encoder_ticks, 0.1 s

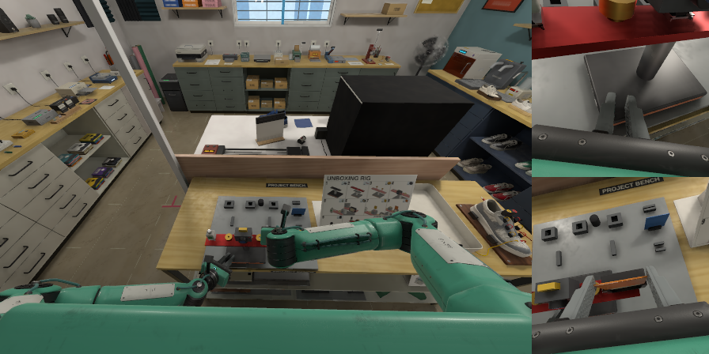R joints 52 25 -94 127 11 -102 -83, 435 -36 243, 64 -1 -77, -2 -100 0, 68. L joints 21 49 -90 107 -48 -44 -80, 398 163 42, 75 -36 -55, -43 -90 -1, 14. Torso joints 919. Base. Head 1 47. Camera 132 2 850, 68 1 -73, 2 -100 0
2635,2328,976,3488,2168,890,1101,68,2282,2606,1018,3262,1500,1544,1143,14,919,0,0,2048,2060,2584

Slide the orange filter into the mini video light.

2627,2331,965,3473,2155,910,1105,58,2285,2603,1014,3254,1516,1545,1133,14,918,0,0,2048,2060,2583
